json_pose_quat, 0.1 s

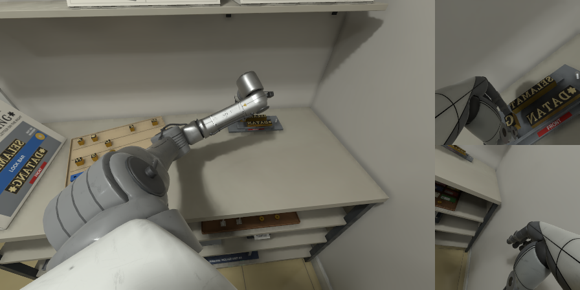R 469 -333 911, 0 0 -100, 91 42 0, 104, tips 9 -10 133, 25 112 135, 6 113 135, -11 113 131. L 670 543 878, 1 0 -100, -59 -81 0, 10, tips 16 -32 134, 16 -68 135, 7 -48 68, -11 -47 60. Base. Head 50 43. Camera 109 64 1374, 47 56 -68, 77 -64 0
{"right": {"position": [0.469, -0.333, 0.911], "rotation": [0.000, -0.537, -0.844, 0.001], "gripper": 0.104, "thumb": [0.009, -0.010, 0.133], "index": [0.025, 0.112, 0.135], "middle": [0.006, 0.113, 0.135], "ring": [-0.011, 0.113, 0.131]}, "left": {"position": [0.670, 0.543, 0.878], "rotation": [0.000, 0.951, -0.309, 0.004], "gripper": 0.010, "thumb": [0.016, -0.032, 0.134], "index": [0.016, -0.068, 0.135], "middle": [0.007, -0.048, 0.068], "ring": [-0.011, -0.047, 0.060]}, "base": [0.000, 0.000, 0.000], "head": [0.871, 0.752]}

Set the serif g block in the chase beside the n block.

{"right": {"position": [0.468, -0.333, 0.911], "rotation": [0.001, -0.536, -0.844, 0.000], "middle": [0.007, 0.113, 0.135]}, "left": {"position": [0.680, 0.537, 0.866], "rotation": [-0.002, 0.952, -0.305, 0.004], "gripper": 0.000, "thumb": [0.016, -0.047, 0.129], "index": [0.018, -0.054, 0.130]}}
